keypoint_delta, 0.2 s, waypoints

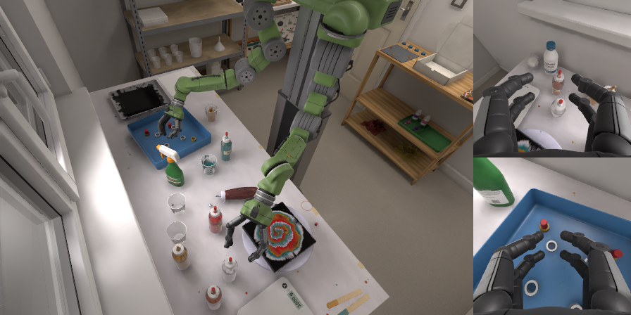R -300 954 920, -32 69 -65, -91 -3 42, 26, tips 18 -21 147, 18 21 147, -18 21 146, -18 -21 147. L 51 754 277, -39 57 -72, -88 1 48, 60, tips 18 38 147, 18 -38 147, -18 -38 147, -18 38 147. Base. Camera 1030, 4 77 63, 100 -5 0

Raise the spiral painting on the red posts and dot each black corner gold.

R496488552538520514525520503i500500500m500500500r500501500 L499500500497500502504500498t500500500i500500500m500500500r500500500 B500500500
